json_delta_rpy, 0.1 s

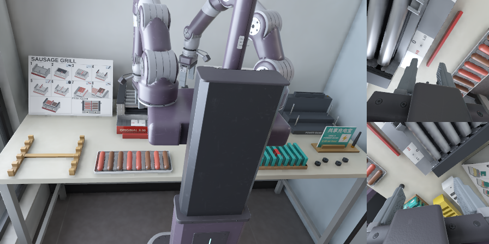R 435 30 1102, 0 0 -100, 87 -50 0, 94. L 385 249 994, 0 0 -100, -95 -31 0, 38. Base. Camera -726 242 1610, 83 -16 -53, -12 -99 10

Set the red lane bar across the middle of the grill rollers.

{"left": {"position": {"x": -8.8, "y": -5.8, "z": -17.1}, "rotation": {"roll": -0.1, "pitch": 0.3, "yaw": -4.0}}}
